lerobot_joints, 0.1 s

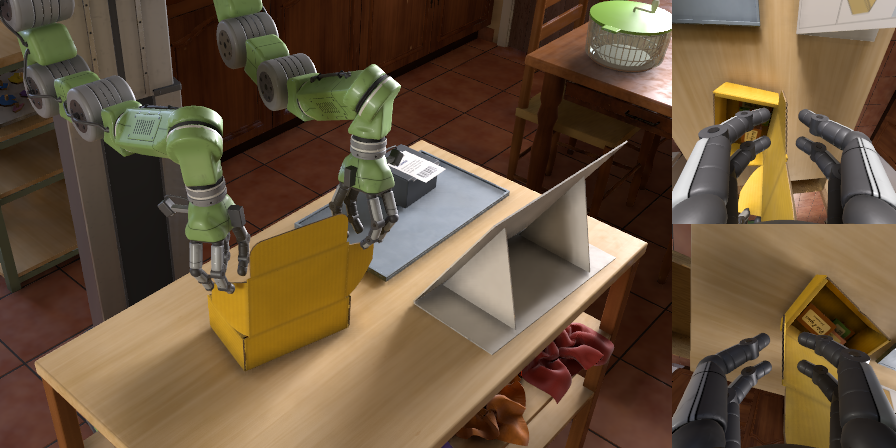R joints -6 17 69 26 51 -131 -72, 627 -125 201, 12 7 -99, -59 80 -1, 30, tips 19 -23 146, 18 24 146, -18 24 147, -18 -23 147. L joints -4 29 43 45 60 -140 -109, 656 129 202, 13 -12 -98, 97 20 10, 31, tips 18 23 146, 18 -23 146, -18 -24 146, -18 23 147. Torso joints 745. Base. Camera 1579 -599 1068, -66 48 -59, 57 82 3
{"right_j1.pos": -6.1, "right_j2.pos": 16.5, "right_j3.pos": 69.3, "right_j4.pos": 25.7, "right_j5.pos": 51.0, "right_j6.pos": -130.7, "right_j7.pos": -71.9, "right_grip.pos": 24, "right_thumb_x.pos": 18.5, "right_thumb_y.pos": -22.8, "right_thumb_z.pos": 146.4, "right_index_x.pos": 18.4, "right_index_y.pos": 23.6, "right_index_z.pos": 146.4, "right_middle_x.pos": -18.4, "right_middle_y.pos": 23.6, "right_middle_z.pos": 146.6, "right_ring_x.pos": -18.4, "right_ring_y.pos": -23.3, "right_ring_z.pos": 146.6, "left_j1.pos": -4.1, "left_j2.pos": 29.3, "left_j3.pos": 42.5, "left_j4.pos": 45.0, "left_j5.pos": 60.2, "left_j6.pos": -139.6, "left_j7.pos": -108.7, "left_grip.pos": 24, "left_thumb_x.pos": 18.3, "left_thumb_y.pos": 23.3, "left_thumb_z.pos": 146.4, "left_index_x.pos": 18.4, "left_index_y.pos": -23.3, "left_index_z.pos": 146.5, "left_middle_x.pos": -18.4, "left_middle_y.pos": -23.5, "left_middle_z.pos": 146.4, "left_ring_x.pos": -18.4, "left_ring_y.pos": 22.8, "left_ring_z.pos": 146.8, "t1.pos": 744.7, "forward.pos": 0.0, "left.pos": 0.0, "turn_left.pos": 0.0}

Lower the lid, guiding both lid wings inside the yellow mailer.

{"right_j1.pos": -6.2, "right_j2.pos": 14.5, "right_j3.pos": 66.9, "right_j4.pos": 28.4, "right_j5.pos": 48.2, "right_j6.pos": -127.3, "right_j7.pos": -74.8, "right_grip.pos": 18, "right_thumb_x.pos": 18.5, "right_thumb_y.pos": -20.0, "right_thumb_z.pos": 145.9, "right_index_x.pos": 18.4, "right_index_y.pos": 19.8, "right_index_z.pos": 145.4, "right_middle_x.pos": -18.4, "right_middle_y.pos": 19.8, "right_middle_z.pos": 145.6, "right_ring_x.pos": -18.4, "right_ring_y.pos": -19.4, "right_ring_z.pos": 145.6, "left_j1.pos": -4.2, "left_j2.pos": 27.4, "left_j3.pos": 40.1, "left_j4.pos": 47.6, "left_j5.pos": 57.0, "left_j6.pos": -135.6, "left_j7.pos": -110.8, "left_grip.pos": 18, "left_thumb_x.pos": 18.3, "left_thumb_y.pos": 20.3, "left_thumb_z.pos": 145.9, "left_index_x.pos": 18.4, "left_index_y.pos": -19.4, "left_index_z.pos": 146.0, "left_middle_x.pos": -18.4, "left_middle_y.pos": -19.6, "left_middle_z.pos": 145.9, "left_ring_x.pos": -18.4, "left_ring_y.pos": 18.4, "left_ring_z.pos": 145.8, "t1.pos": 744.8, "forward.pos": 0.1, "left.pos": 0.0, "turn_left.pos": 0.0}
